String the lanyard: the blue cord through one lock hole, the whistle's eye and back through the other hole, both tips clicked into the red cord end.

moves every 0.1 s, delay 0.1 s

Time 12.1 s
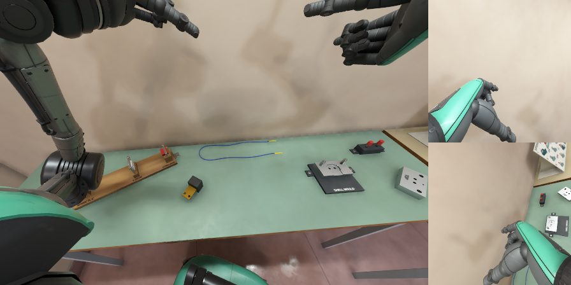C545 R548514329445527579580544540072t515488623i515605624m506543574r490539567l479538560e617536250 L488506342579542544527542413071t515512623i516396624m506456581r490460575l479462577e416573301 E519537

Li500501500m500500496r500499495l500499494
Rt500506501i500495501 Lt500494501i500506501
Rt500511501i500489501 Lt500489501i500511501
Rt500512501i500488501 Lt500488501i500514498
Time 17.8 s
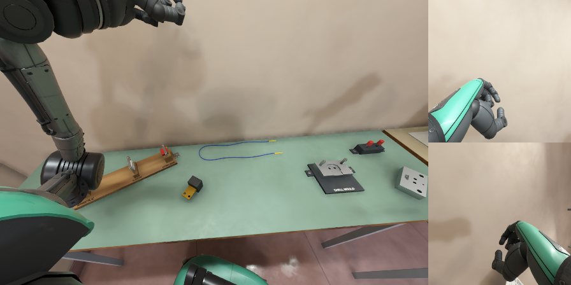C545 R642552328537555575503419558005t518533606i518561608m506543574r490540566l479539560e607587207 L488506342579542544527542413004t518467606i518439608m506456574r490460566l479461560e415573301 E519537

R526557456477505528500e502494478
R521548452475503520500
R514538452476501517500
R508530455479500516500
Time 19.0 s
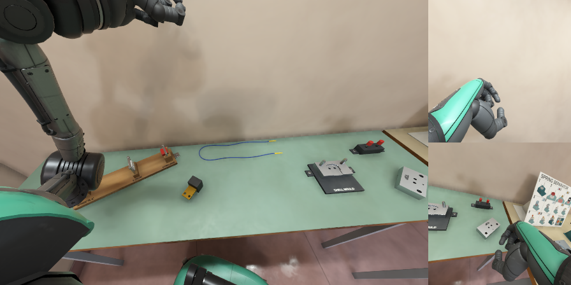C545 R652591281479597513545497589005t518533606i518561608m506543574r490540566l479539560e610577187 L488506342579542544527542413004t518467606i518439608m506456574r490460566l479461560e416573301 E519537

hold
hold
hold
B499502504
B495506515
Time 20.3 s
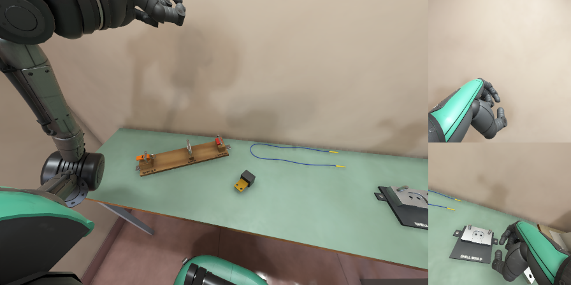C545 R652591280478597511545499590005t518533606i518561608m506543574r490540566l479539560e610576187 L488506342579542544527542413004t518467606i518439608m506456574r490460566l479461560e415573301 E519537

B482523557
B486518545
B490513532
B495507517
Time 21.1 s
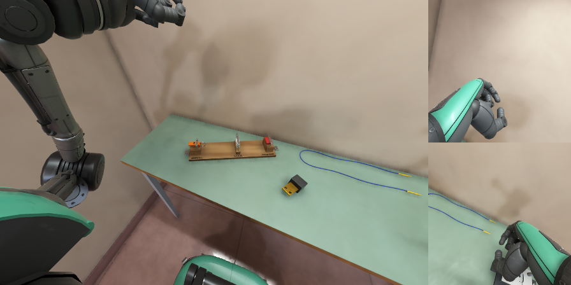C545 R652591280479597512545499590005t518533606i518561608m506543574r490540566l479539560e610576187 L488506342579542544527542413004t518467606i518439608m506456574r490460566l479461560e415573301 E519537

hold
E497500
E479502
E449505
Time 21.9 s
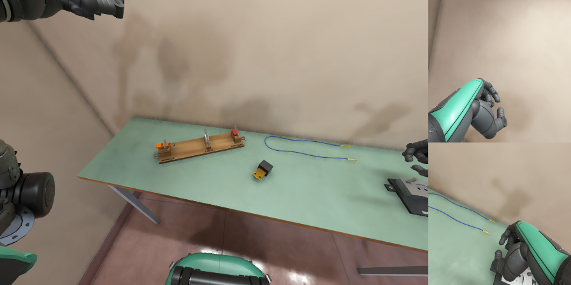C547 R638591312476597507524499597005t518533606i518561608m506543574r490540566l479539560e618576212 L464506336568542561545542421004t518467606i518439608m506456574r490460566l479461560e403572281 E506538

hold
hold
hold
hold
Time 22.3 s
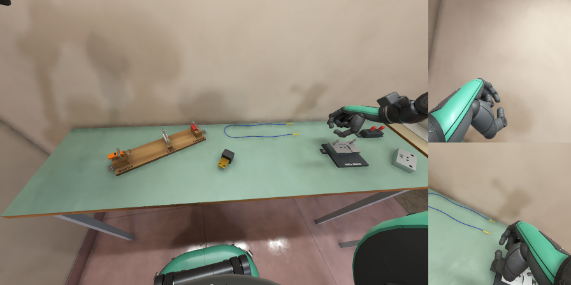C548 R610590348475597500495499600005t518533606i518561608m506543574r490540566l479539560e619575246 L436505321547542578566542437004t518467606i518439608m506456574r490460566l479461560e393572251 E489540

hold
hold
R500501501 L500502501
R499505505 L501516506497498503500
R497510509 L501532512494496506500
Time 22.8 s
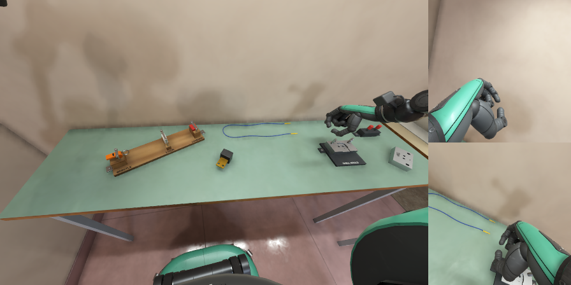C548 R609591349475597499495499600005t518533606i518561608m506543574r490540566l479539560e619575247 L435506321547542578566542438004t518467606i518439608m506456574r490460566l479461560e393572250 E489540

R496514514500499500500 L501545517492495508500
R496517517 L502554519490495510500
R495518518500499500500 L504559517489496511500
R495519518500499500500 L505561513489496512500
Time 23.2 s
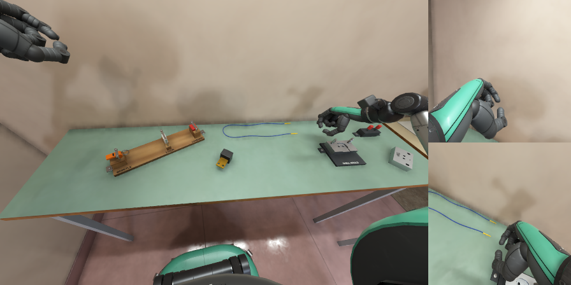C548 R608596355475597499493499600005t518533606i518561608m506543574r490540566l479539560e619574251 L436524328536555575566542437004t518467606i518439608m506456574r490460566l479461560e393577244 E489540

R495519517 L507562508489496512500e498506483
R495518517501499500500 L508562504489497513500
R495518518 L509561501489498513500
R495518518500499500500 L510561499489499514500
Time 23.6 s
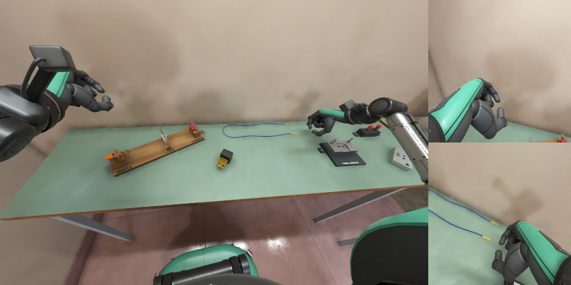C548 R605605363475597498492500600005t518533606i518561608m506543574r490540566l479539560e618574257 L438555332519574565560543433004t518467606i518439608m506456574r490460566l479461560e393580236 E489540

R495518518500499500500 L512561496489501514500
R495518517501499500500 L513559493490502514500e504507493
R496515514501499500500 L512548492492501511500e504506496
R497510510 L509534493493501508500
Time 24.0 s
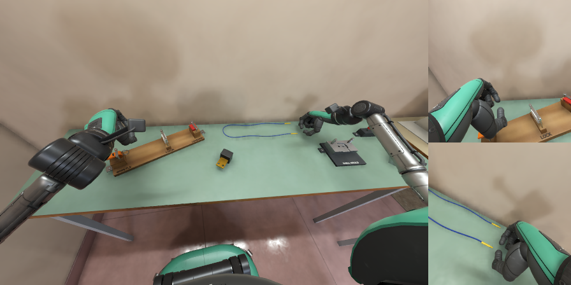C548 R603612370475597498490500600005t518533606i518561608m506543574r490540566l479539560e615575264 L442579330504584554552544427004t518467606i518439608m506456574r490460566l479461560e395583232 E489540

R498504505 L505517496496501505500
R499501501 L501506499
R500500500500500499500
hold
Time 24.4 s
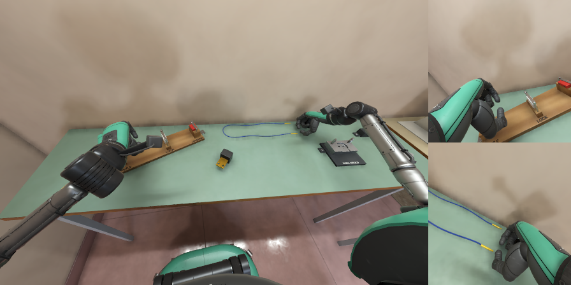C548 R602615373475597498490499599005t518533606i518561608m506543574r490540566l479539560e613576266 L444589328498588548547544423004t518467606i518439608m506456574r490460566l479461560e396585232 E489540

hold
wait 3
R501499499
hold
hold
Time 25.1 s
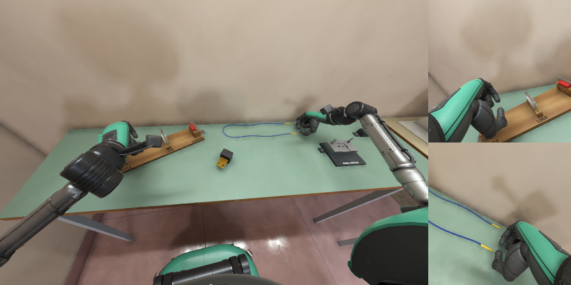C548 R603615373476597498490499599005t518533606i518561608m506543574r490540566l479539560e613576266 L444588328498588548547543423004t518467606i518439608m506456574r490460566l479461560e396585232 E489540

hold
R495503498500500501500
R490507497
R491509497
R494508498
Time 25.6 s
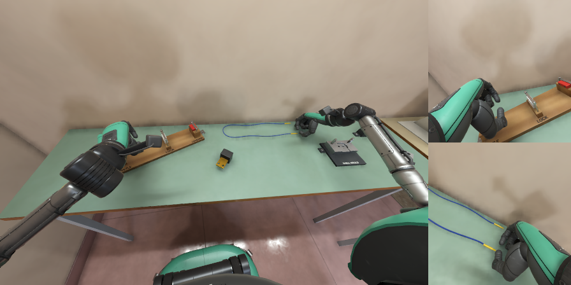C548 R601616372475597498490499599005t518533606i518561608m506543574r490540566l479539560e613577265 L444588328498588548547543423004t518467606i518439608m506456574r490460566l479461560e396585232 E489540

R497505499
hold
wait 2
R500504499
R500503498
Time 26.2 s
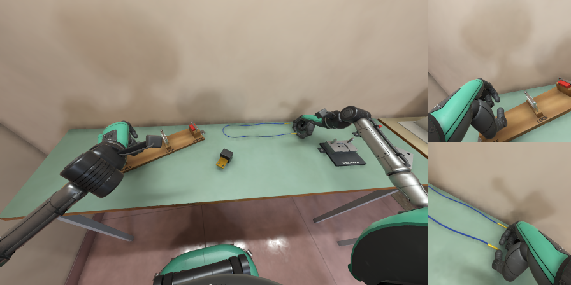C548 R599618372475597498490499599004t518533606i518561607m506543574r490540566l479539560e612578265 L444588328498588548547543423004t518467606i518439608m506456574r490460566l479461560e396585232 E489540

R500502498t500499501i500501501
R500501499t500504501i501496501
hold
R499500499i500495500
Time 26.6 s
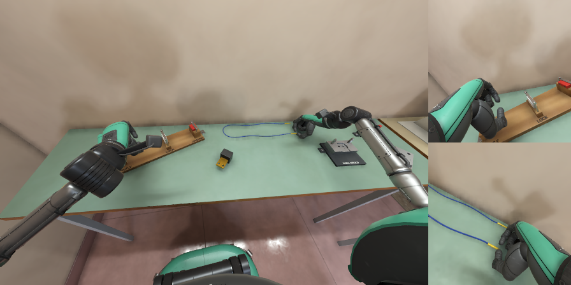C548 R599618372475597498490499599002t518535606i519560608m506543574r490540566l479539560e613578265 L444589328498588548547543423004t518467606i518439608m506456574r490460566l479461560e396585232 E489540

Ri500495500
R500500500t500501500i500495500
Rt500501500i501495500
R500499500t500502500
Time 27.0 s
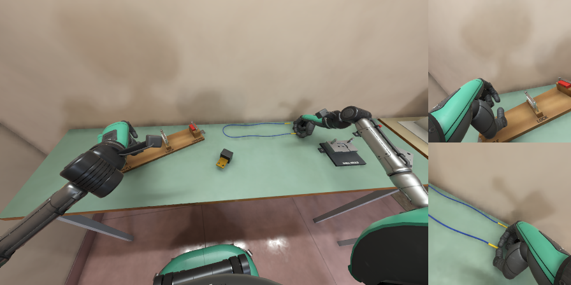C548 R599618371475597498490499599000t518538606i519554608m506543574r490540566l479539560e613578264 L444588328498588548547543423004t518467606i518439608m506456574r490460566l479461560e396585232 E489540

Rt500503500
Rt500501499i500498499
Rt500503497i500496497m500500498r500501498l500500498
Rm500500497r500500497l500500497
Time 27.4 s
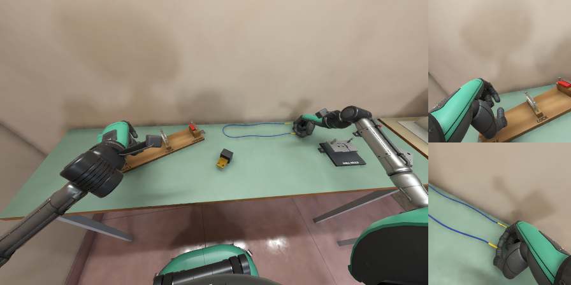C548 R599618371475597498490500599000t518538607i519552608m506543574r490540566l479539560e613578264 L444588328498588548547543423004t518467606i518439608m506456574r490460566l479461560e396585232 E489540

Rt500505498i501495497m500500497r500500497
Rt500504498m500500497r500500497l501500497
R500499500t500503499i500497498m500500497r500500497
Rt500502499m500500497l500501498
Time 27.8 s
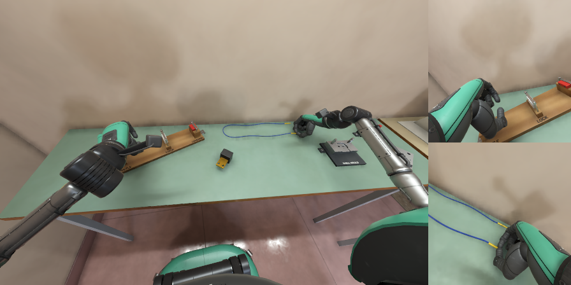C548 R599618371475597498490499599000t518538606i519552608m506544570r490540562l479539556e613578264 L444588328498588548547543423004t518467606i518439608m506456574r490460566l479461560e396585232 E489540

Rm500500497r500501498
Rm500500499
R499496500
R497490499500501500500
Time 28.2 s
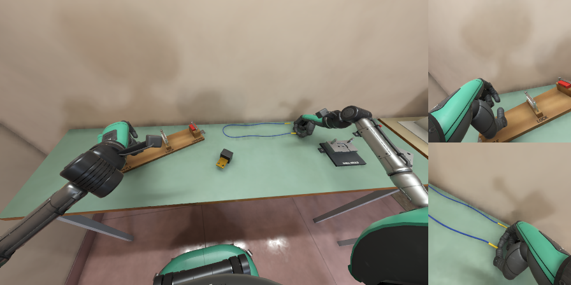C548 R599617371475597498490500599000t518538606i519552608m506544568r490541560l479540554e613578264 L444588328498588548547543423004t518467606i518439608m506456574r490460566l479461560e396585232 E489540

R488484496500507500500
R472481489500516500500
R459484484500523500500
R452491482500526500500
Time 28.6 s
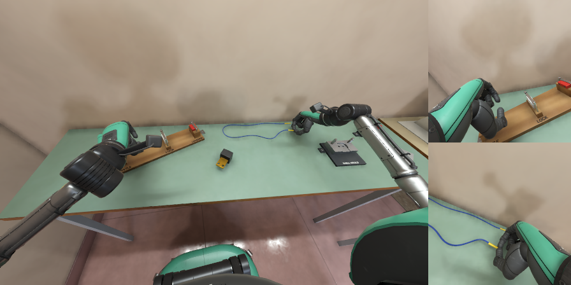C548 R591611368475597502506500600000t518538606i519552608m506544568r490541560l479540554e614577261 L444588328498588548547543423004t518467606i518439608m506456574r490460566l479461560e396585232 E489540

R450497481500528501500t500503499i501496498m500500499
R451500482501528501500t500504498r500501499l500501499
R454503483501526500500i501495497m500501498r500501498
R457507484500524500500t501505498m500501497l500501498
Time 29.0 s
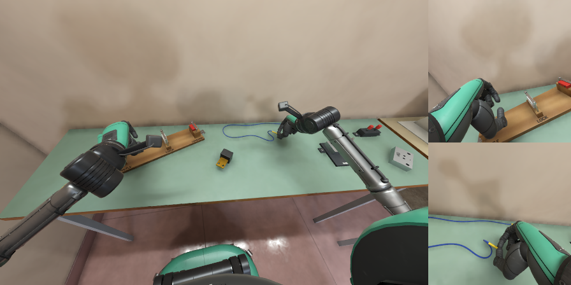C548 R570610360477596512544499590000t518538606i519552608m506544567r490541559l478541554e610584257 L444588328498588548547543423004t518467606i518439608m506456574r490460566l479461560e396585232 E489540

R464510486500520501500r499501498
R471514489500515501500m500500498r499501498l500501498
R481514493500510500500m500500498
R492511497
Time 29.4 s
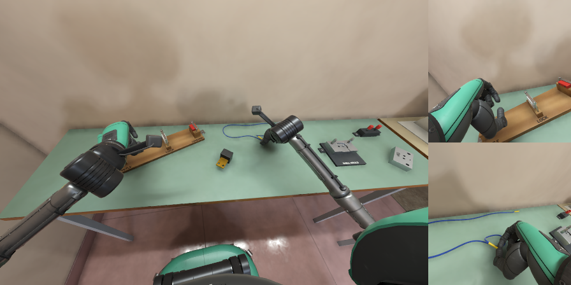C548 R556615355480596518567500574000t518538606i519552608m506545564r490543557l478542552e598593260 L444588328498588548547543423004t518467606i518439608m506456574r490460566l479461560e396585232 E489540

R499508499
hold
hold
hold
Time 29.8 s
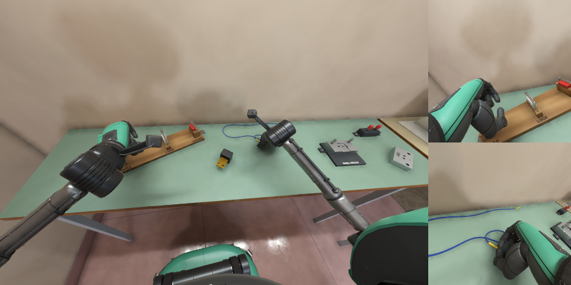C548 R555618355481596519568500573000t518538606i519552608m506545563r490543557l478542551e596595260 L444588328498588548547543423004t518467606i518439608m506456574r490460566l479461560e396585232 E489540

R501492499
R502484497
R507477491
R511475485500501500500
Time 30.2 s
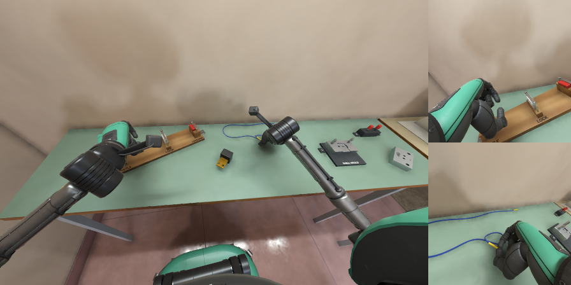C548 R556613354480596519568500573000t518538606i519552608m506545563r490543557l478542551e597595260 L444588328498588548547543423004t518467606i518439608m506456574r490460566l479461560e396585232 E489540

R516477480499502500500
R519482477499503500500
R522492474500507500500
R523502473500510500500
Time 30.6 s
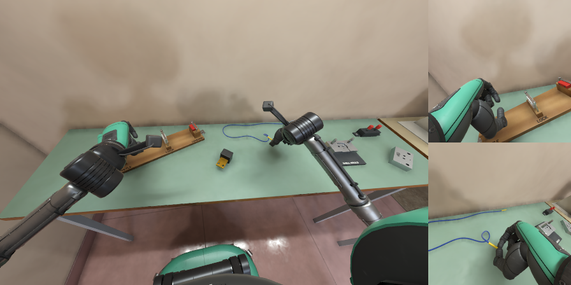C548 R563604345481596519571500570000t518538606i519552608m506545563r490543557l478542551e601593255 L444588328498588548547543423004t518467606i518439608m506456574r490460566l479461560e396585232 E489540

R521510475499510500500e507498471
R517516479499508500500e506497472
R512522485
R506525491
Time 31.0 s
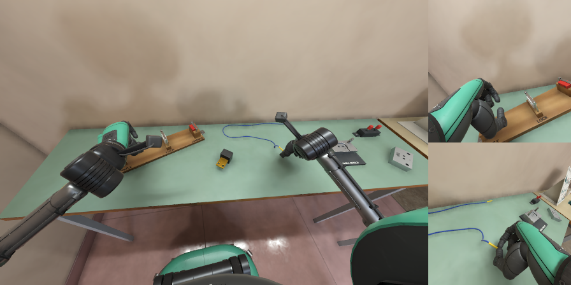C548 R572610335483596521580501561000t518538606i519552608m506545563r490543557l478542551e604592243 L444589328498588548547543423004t518467606i518439608m506456574r490460566l479461560e396585232 E489540

R502519496500501499500
R500512499
R500506500
hold
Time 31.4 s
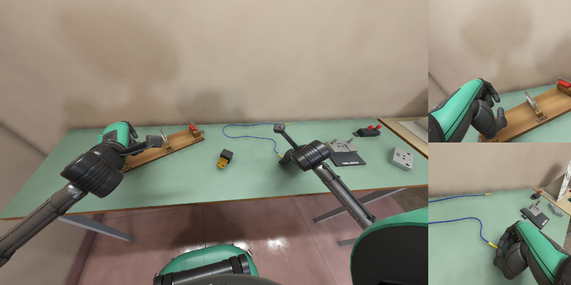C548 R573617333484596521580500560000t518538606i519552608m506545563r490543557l478542551e604592237 L444589328498588548547543423004t518467606i518439608m506456574r490460566l479461560e396585232 E489540

hold
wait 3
R499499500
hold
hold
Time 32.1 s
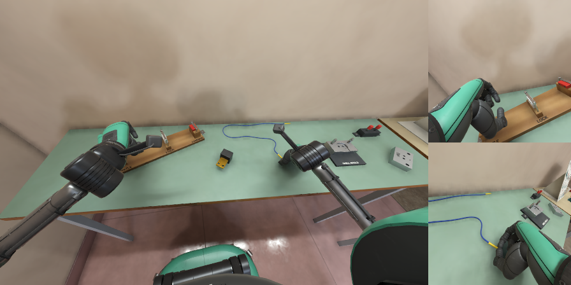C548 R573617333484596521580500560000t518538606i519552608m506545563r490543557l478542551e604592237 L444589328498588548547543423004t518467606i518439608m506456574r490460566l479461560e396585232 E489540

hold
Rt500502499i500497499
Rt500500499i500499500
Rt500499500i500501500
Rt500498500i500502500
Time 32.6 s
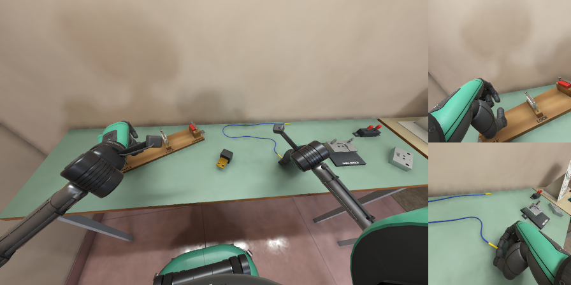C548 R573617333484596521580500560000t517538606i519552609m506545563r490543557l478542551e604592237 L444589328498588548547543423004t518467606i518439608m506456574r490460566l479461560e396585232 E489540

Rt500497500i499504500m500500501
Rt500493501i499509500m500499505r500498504l500499501
Rt500496500m500499506r500499504l501497504
Rm500500506l501498506
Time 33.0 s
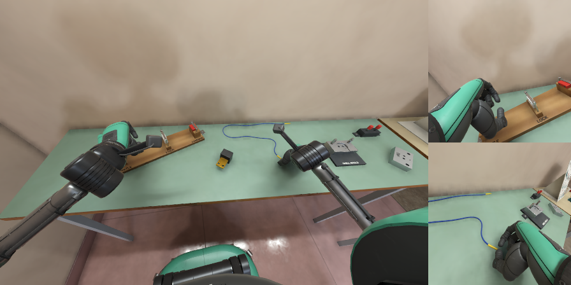C548 R573617333484596521580500560003t517533607i518558608m506544566r490541558l478541552e604592237 L444589328498588548547543423004t518467606i518439608m506456574r490460566l479461560e396585232 E489540

Rm500500506r500499506l500500504
Rm500500505l500500503
R500497500m500500502
R501491499m500500502r500500502
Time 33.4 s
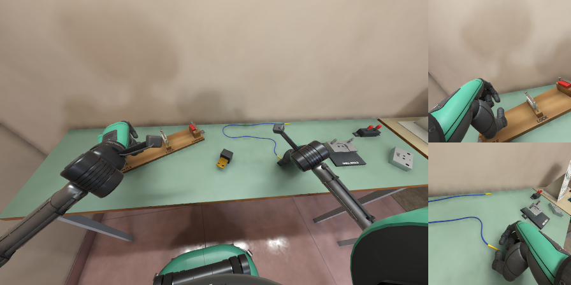C548 R573617333484596521580500560005t517532606i518562608m507544573r490540565l478540557e604592237 L444589328498588548547543423004t518467606i518439608m506456574r490460566l479461560e396585232 E489540

R501486500500492500500l501500501
R500483502499479500500
R498484505498470499500
R497487506499466499500l500499501
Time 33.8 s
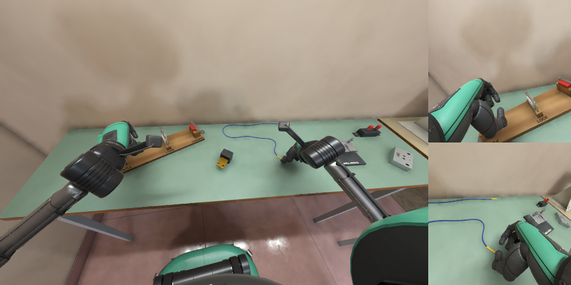C548 R573612334482597518571500571005t517532606i518562608m507543574r490540566l479540559e607589236 L444589328498588548547543423004t518467606i518439608m506456574r490460566l479461560e396585232 E489540

R497493506499464500500
R497497506500464501500
R498500506500464501500
R498501505500464501500
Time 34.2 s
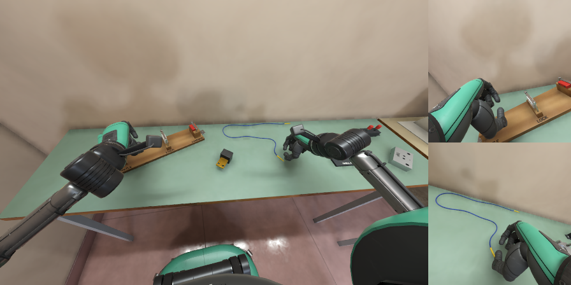C548 R571609336476597504520501598005t517532606i518562608m507543574r490540566l478539559e615581235 L444589328498588548547543423004t518467606i518439608m506456574r490460566l479461560e396585232 E489540

R497501505500464501500
R497500505500464501500
R497500505500464501500
R497501505500464501500
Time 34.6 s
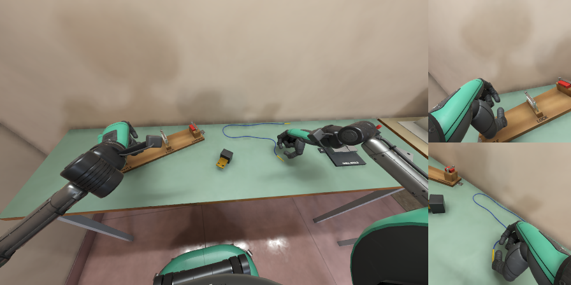C548 R569609337477597493473501596005t517532606i518562608m507543574r490540566l478539559e621573240 L444589328498588548547543423004t518467606i518439608m506456574r490460566l479461560e396585232 E489540

R497500504500464501500
R496500504500464501500
R496500504500464501500
R497501504500464500500
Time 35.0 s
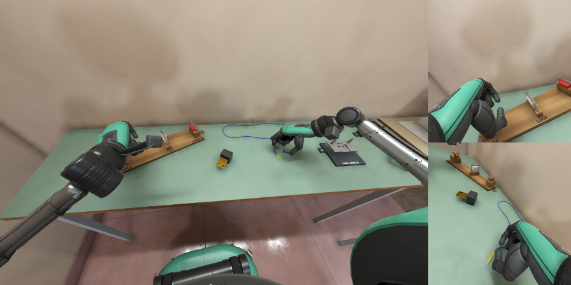C548 R568609339483597482427500569005t517532606i518562608m507543574r490540566l478539559e623566254 L444589328498588548547543423004t518467606i518439608m506456574r490460566l479461560e396585232 E489540

R497504504500464500500t500499500i500501499
R496507504500464501500
R495507503500468501500t500499500
R496506502500475500500
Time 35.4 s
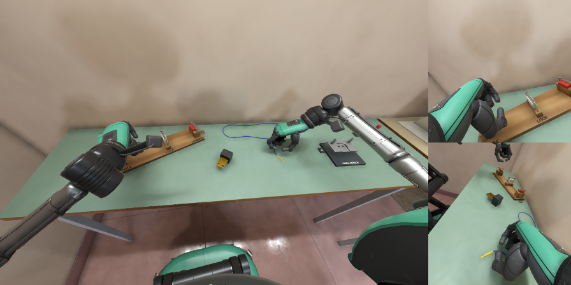C548 R567611340494597476402500522006t517532606i518562608m507543574r490540566l478539559e616569270 L444589328498588548547543423004t518467606i518439608m506456574r490460566l479461560e396585232 E489540

R498504501500484500500
R499501501500493500500
hold
hold
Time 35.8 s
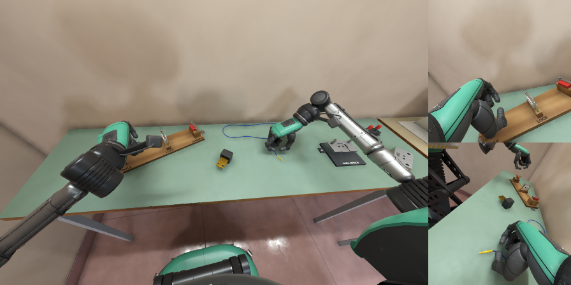C548 R566613341500597476400499496007t517531606i518563607m507544574r490540566l478539559e610572277 L444589328498588548547543423004t518467606i518439608m506456574r490460566l479461560e396585232 E489540

hold
hold
hold
R500501499
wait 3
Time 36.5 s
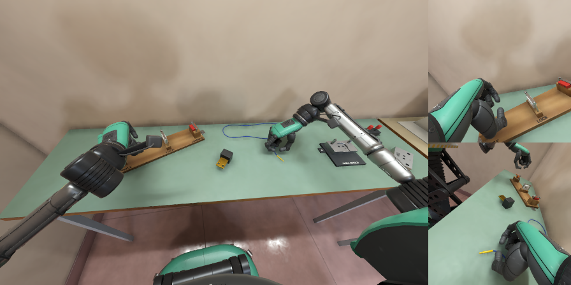C548 R566613341501597476400500496007t517531606i518563607m507544574r490540566l478539559e610572277 L444589328498588548547543423004t518467606i518439608m506456574r490460566l479461560e396585232 E489540

R502505496501501500500
R504510492502501501500
R504511492502501501500
R502509495
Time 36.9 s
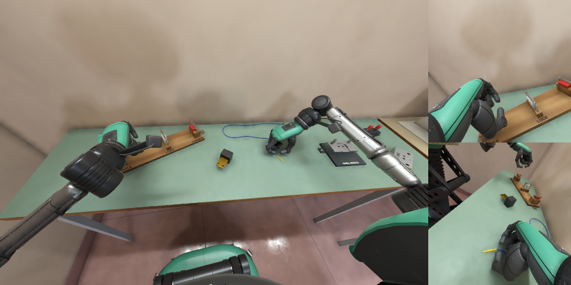C548 R567616339500597477400499497007t517531606i518563607m507544574r490540566l478539559e612572274 L444589328498588548547543423004t518467606i518439608m506456574r490460566l479461560e396585232 E489540

R500505498
hold
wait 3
R500500500
R500502500
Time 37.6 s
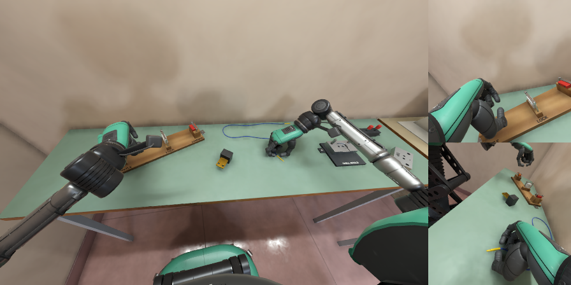C548 R567618338499597478400499498007t517531606i518563607m507544574r490540566l478539559e612572273 L444589328498588548547543423004t518467606i518439608m506456574r490460566l479461560e396585232 E489540

R500504500
hold
R500502499t500502501i500498501
R500501499t500504501i500496501
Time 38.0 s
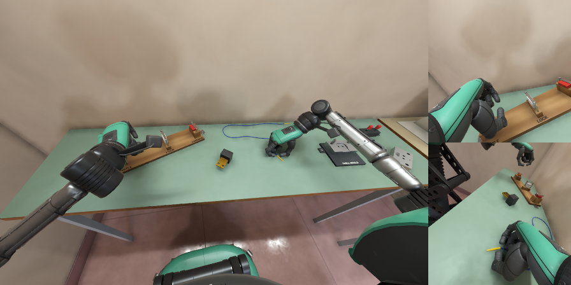C548 R567618338499598478400499498007t518532606i518563607m507544574r490540566l478539559e612572273 L444589328498588548547543423004t518467606i518439608m506456574r490460566l479461560e396585232 E489540

Ri500495500
Rt500503500i501495500
R500501500t500502500i501495500
Ri501495500
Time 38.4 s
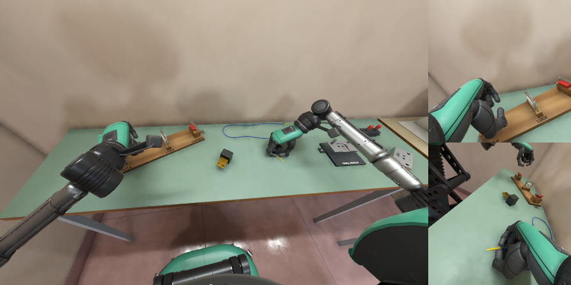C548 R567618338499597478400499498000t518535606i519557608m507544574r490540566l478539559e612572273 L444589328498588548547543423004t518467606i518439608m506456574r490460566l479461560e396585232 E489540

Rt500502500i500495500
Rt500502500i500496500
Rt500503500
Rt500500499i500498499
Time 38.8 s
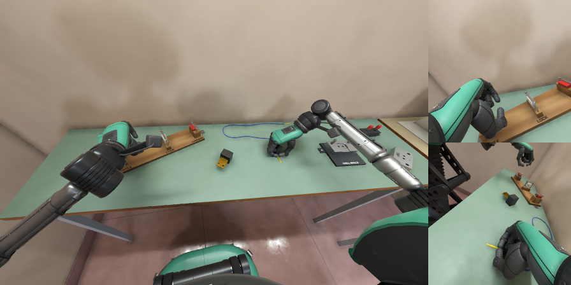C548 R567618338499597478400499498000t518537606i519552608m507543574r490540566l478539559e612572273 L444589328498588548547543423004t518467606i518439608m506456574r490460566l479461560e396585232 E489540

Rt500503498i501496497m500500498r500500498l501501499
R500500499t500504498i501495497m500500497r500500497l501501497
Rm500500497
R500500500m500500497r500500497l501500497
